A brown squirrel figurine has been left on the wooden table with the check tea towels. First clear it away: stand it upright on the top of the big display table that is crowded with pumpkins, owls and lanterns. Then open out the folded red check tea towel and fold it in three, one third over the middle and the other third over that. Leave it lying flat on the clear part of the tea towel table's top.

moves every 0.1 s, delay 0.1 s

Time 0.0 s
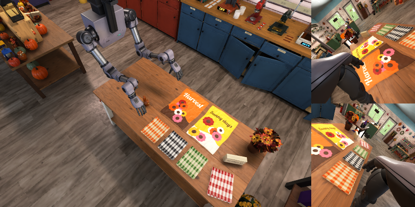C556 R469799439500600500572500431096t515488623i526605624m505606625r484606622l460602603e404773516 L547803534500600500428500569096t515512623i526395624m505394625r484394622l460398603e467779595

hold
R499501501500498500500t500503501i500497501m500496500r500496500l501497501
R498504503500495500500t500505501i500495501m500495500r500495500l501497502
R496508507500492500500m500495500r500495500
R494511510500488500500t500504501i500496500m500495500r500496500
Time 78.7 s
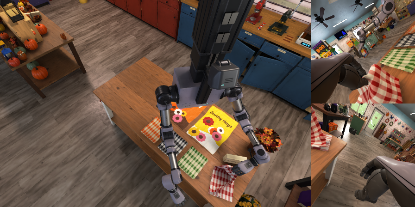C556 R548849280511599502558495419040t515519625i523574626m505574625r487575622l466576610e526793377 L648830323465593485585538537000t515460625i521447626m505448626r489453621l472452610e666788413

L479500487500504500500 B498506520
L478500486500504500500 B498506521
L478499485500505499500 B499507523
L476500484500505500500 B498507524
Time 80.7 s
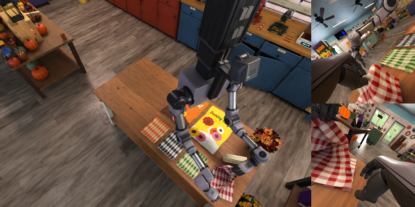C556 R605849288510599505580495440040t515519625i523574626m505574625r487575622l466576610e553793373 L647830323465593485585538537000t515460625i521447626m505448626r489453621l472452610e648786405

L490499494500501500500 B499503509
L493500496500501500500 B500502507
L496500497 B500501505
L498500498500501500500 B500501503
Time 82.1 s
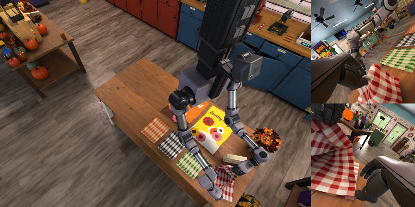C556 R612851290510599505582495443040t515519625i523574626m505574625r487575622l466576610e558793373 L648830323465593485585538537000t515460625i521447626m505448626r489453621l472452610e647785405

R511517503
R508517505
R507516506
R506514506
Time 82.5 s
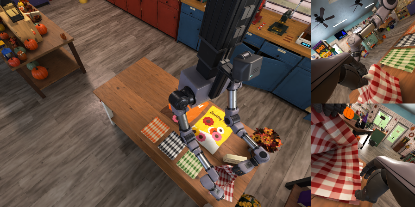C556 R616857291510599506582495443040t515519625i523574626m505574625r487575622l466576610e561792372 L648830323465593485585538537000t515460625i521447626m505448626r489453621l472452610e647785405

R505511504
R502507503
R501502501
hold
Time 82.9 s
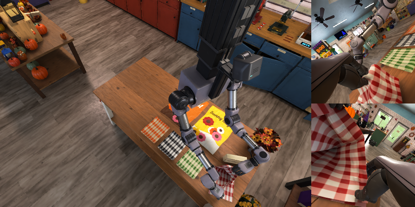C556 R618862293510599505582495443040t515519625i523574626m505574625r487575622l466576610e562791372 L648830323465593485585538537000t515460625i521447626m505448626r489453621l472452610e647785405

hold
Rt500504500i500497500m500498500r500498500
Rt500507500i499494500m500495500r500495500l501496500
Ri499494500
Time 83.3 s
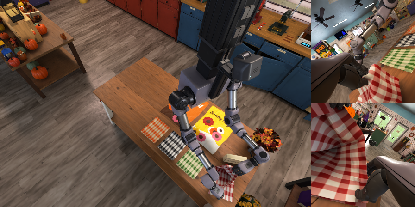C556 R618862293510599505582495443034t515522625i523571626m505572625r487573622l466575610e562791372 L648830323465593485585538537000t515460625i521447626m505448626r489453621l472452610e647785405

Rt500506500i499494500m500495500r500495500l501496500
Rt500505500i499493500m500495500r500495500l501496500
Rt500505500i499493500m500495500r500495500l501496500
Rt500505500i499493500m500495500r500495500l501495500
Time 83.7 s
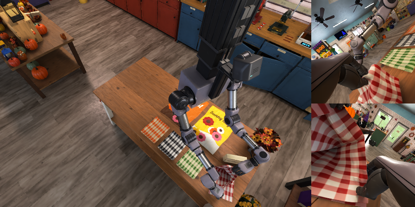C556 R618862293510599505582495443021t515529625i522564626m505567625r487567622l467570610e562791372 L648830323465593485585538537000t515460625i521447626m505448626r489453621l472452610e647785405

Rt500505500i499493500m500495500r500495500l501495500
Rt500505499i499493499m500495500r500495500l501494500
Rt500505500i499493499m500495500r500495500l501494500
Rt500505500i499494500m500495500r500495500l501494500
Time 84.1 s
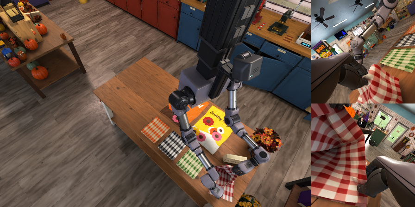C556 R618862293510599505582495443008t515535624i521555625m505560625r488561622l469563610e562791372 L648830323465593485585538537000t515460625i521447626m505448626r489453621l472452610e647785405

Ri500495500m500495500r500495500l501494500
Rt500505500i499494499m500495500r500495500l501494500
Rt500506500m500495500r500495500l501494500
Rt500507500m500495500r500495500l501493499
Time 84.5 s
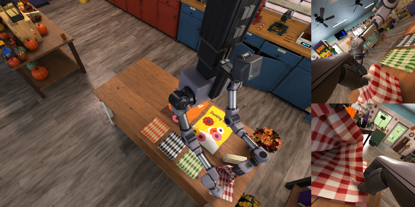C556 R618862293510599505582495443000t515538625i521551626m505554625r489555622l470556610e562791372 L648830323465593485585538537000t515460625i521447626m505448626r489453621l472452610e647785405

Rt500508499m500495500r500495500l501494499
Rt500503498i500498499m500494499r500494500
Rt501514495i499492497m500497498
Rt502522492i499488496m500495497
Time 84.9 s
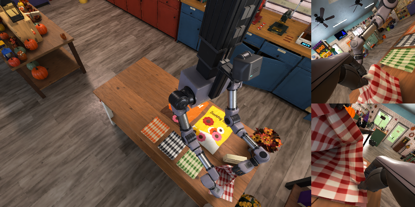C556 R618862293510599505582495443000t515539626i521551626m505550626r489548622l472549609e562791372 L648830323465593485585538537000t515460625i521447626m505448626r489453621l472452610e647785405

Rt503529489i499485494m500494496
hold
hold
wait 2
R500490500499498499500 L502494500500499500500
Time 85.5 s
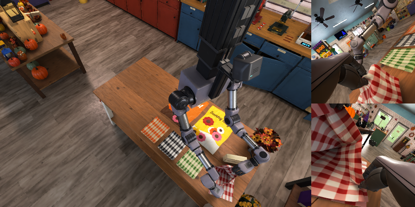C556 R618862293510599505582495443000t515541625i521551626m505551626r489547622l472549609e562791372 L648830323465593485585538537000t515460625i521447626m505448626r489453621l472452610e647785405

R500479501499496497500 L505487501499498501500
R500467502498494495500 L508479501499496502500
R500458502497492493500 L510473502499495502500
R500452502497490493500 L512468502498494502500
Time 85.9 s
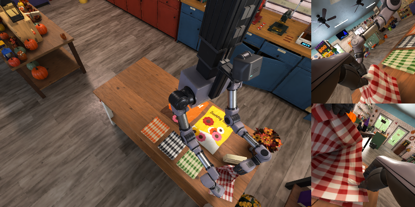C556 R619852293515599504585489449000t515541625i521551626m505551626r489547622l472549609e559793375 L650823323465592483583539540000t515460625i521447626m505448626r489453621l472452610e649786407

R500450502497490493500 L513465501498494503500
R501450502498490492500 L513465501498494503500
R501449502498490492500 L514464502498494503500
R501451502497490492500 L512466502498494503500
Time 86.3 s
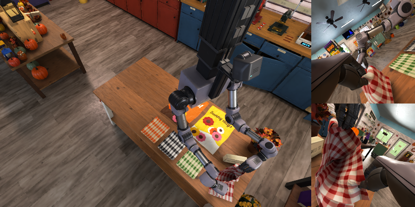C556 R619833294524597502589479461000t514541625i521551626m505551626r489547622l472549609e556794375 L655810323464590478578543545000t515460625i521447626m505448626r489453621l472452610e652787410

R501450502497490492500 L513465502498494503500
R501449502497489492500 L513464501498493503500
R501449501498490492500 L514464501498493503500
R501450501498490492500 L513464501498494503500
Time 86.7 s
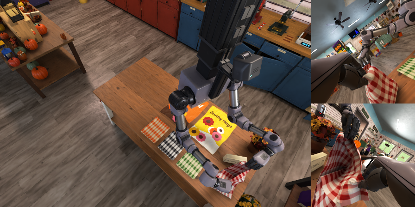C556 R620809295536593501591466477000t514541625i521551626m505551626r489547622l472549609e551793369 L661793324462588471571548552000t515460625i521447626m505448625r489453622l472452610e659787413

R501450501497490492500 L513464502498494503500
R501450501497490493500 L513465501498494503500
R501450502498490493500 L513465502498494503500
R501451502498490492500 L513465501497494503500
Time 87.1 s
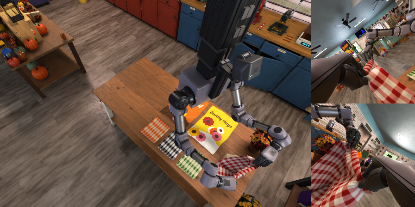C556 R621788296545589503589456492000t514541625i521551626m505551626r489547622l472549609e548789359 L666778324462585465564552556000t515460625i521447626m505448626r489453622l472452610e666785415

R500451501497490492500 L513466502498493503500
R500454501497491493500 L511470501498494503500
R500457501498491493500 L510474501498495502500
R501467501499493494500 L508481501499497501500
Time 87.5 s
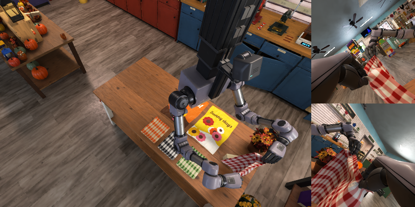C556 R621770297552585506585447505000t514542625i521551626m505551626r489547622l472549609e546785352 L671766325462583460558556560000t515459625i521447626m505447626r489453622l472452610e672783416

R500479500499496496500 L505489501500498501500
R500490499 L503495501
hold
hold
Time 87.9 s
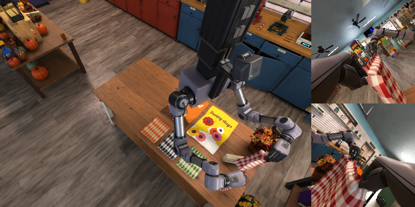C556 R622760297557582508581443512000t513542625i521551626m505551626r489547622l472549609e545781346 L673759325462582458555557561000t514459625i521447626m505446627r489453622l472452610e675781416

R499501499
hold
hold
hold
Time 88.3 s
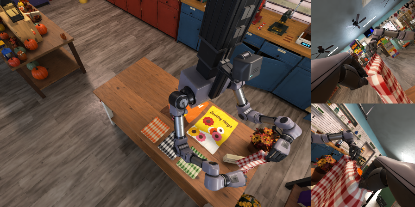C556 R622760297557582508581443512000t513542625i521551626m505551626r489547622l472549609e545781346 L673759325461582458555557561000t514459625i521447626m505446627r489453622l472452610e675781416

hold
hold
hold
hold
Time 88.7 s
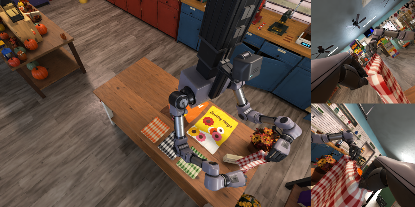C556 R622760297557582508581443512000t513542625i521551626m505551626r489547622l472549609e545781346 L673759325461582458555557561000t514459625i521447626m505446627r489453622l472452610e675781416

hold
hold
hold
hold
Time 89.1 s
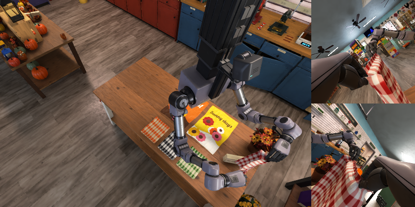C556 R622760297557582508581443512000t513542625i521551626m505551626r489547622l472549609e545781346 L673759325461582458555557561000t514459625i521447626m505446627r489453622l472452610e675781416

hold
hold
hold
hold
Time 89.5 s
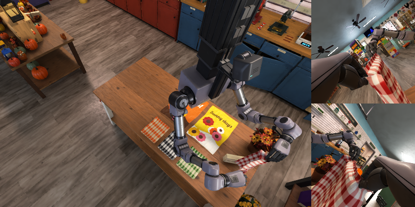C556 R622760297557582508581443512000t513542625i521551626m505551626r489547622l472549609e545781346 L673759325461582458555557561000t514459625i521447626m505446627r489453622l472452610e675781416

hold
hold
hold
hold
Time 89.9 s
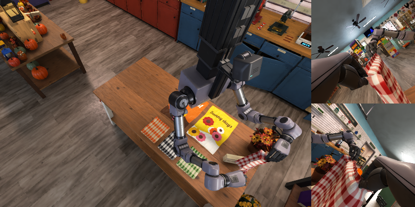C556 R622760297557582508581443512000t513542625i521551626m505551626r489547622l472549609e545781346 L673759325461582458555557561000t514459625i521447626m505446627r489453622l472452610e675781416

hold
hold
B499500499
B494498492
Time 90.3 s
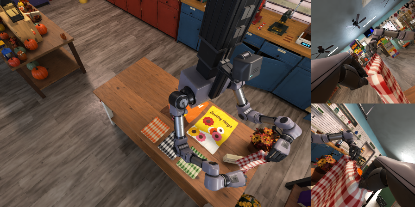C556 R622760297557582508581443512000t513542625i521551626m505551626r489547622l472549609e545781346 L673759325461582458555557561000t514459625i521447626m505446627r489453622l472452610e675781416

B485494480
B474489465
B464486453
B456484443
